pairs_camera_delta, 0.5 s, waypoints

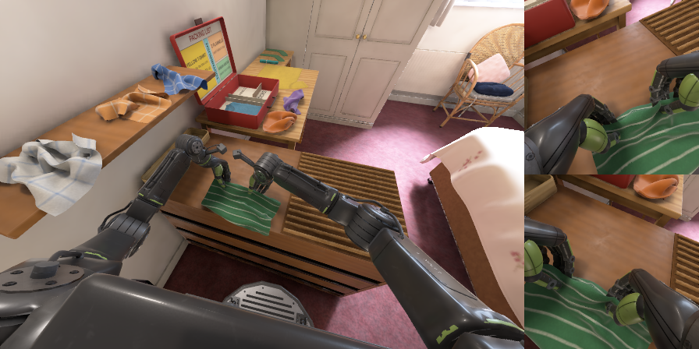R -47 68 697, -41 75 52, 29 -44 85, 0, tips 15 43 121, 21 56 125, 4 56 124, -13 63 121, -27 56 109. L -151 37 716, 18 90 40, -29 44 -85, 10, tips 15 -35 124, 21 -59 125, 4 -60 125, -13 -62 121, -28 -57 109. Base. Head 12 50. Camera 1314, 0 -64 -77

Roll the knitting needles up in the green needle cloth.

R: position x=+4 y=-6 z=+8 rotation rx=-7.7 ry=-1.6 rz=+1.3 thumb thumb_x=+1 thumb_y=+8 thumb_z=-3 index index_x=+0 index_y=-7 index_z=-2 middle middle_x=+0 middle_y=-3 middle_z=+0 ring ring_x=+0 ring_y=+0 ring_z=+0 little little_x=+0 little_y=-1 little_z=+0 | L: position x=+4 y=-6 z=+8 rotation rx=-8.1 ry=-2.0 rz=+1.7 grip=-10 thumb thumb_x=+0 thumb_y=-7 thumb_z=-2 index index_x=+0 index_y=+3 index_z=-1 middle middle_x=+0 middle_y=+3 middle_z=-1 ring ring_x=+0 ring_y=+0 ring_z=+0 little little_x=+0 little_y=-1 little_z=+1 | base forward=+1 left=+0 turn_left=+0.0 | head pan=-0.1 tilt=+0.0
